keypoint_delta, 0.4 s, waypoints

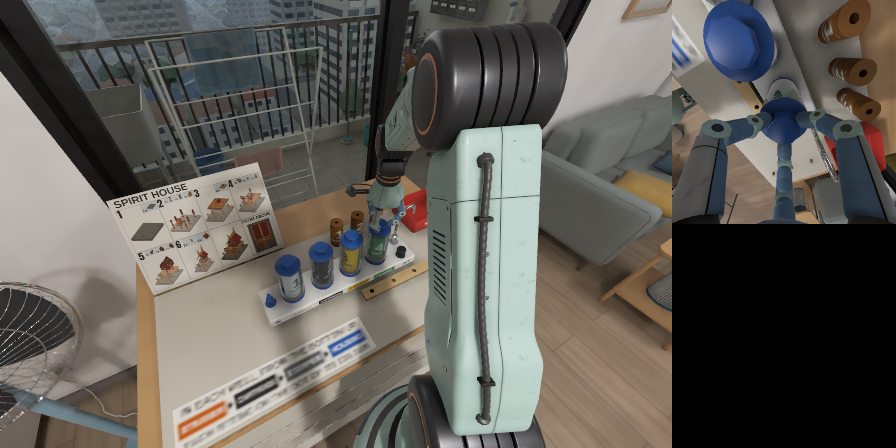R 126 549 549, 0 100 1, 48 0 88, 32, tips 0 -25 146, 21 11 146, -20 13 145. Base. Camera 749, 0 71 70, 100 0 0

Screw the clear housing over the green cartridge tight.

R499500500497499521504499478t500519491i474487486m523485486 B500500500
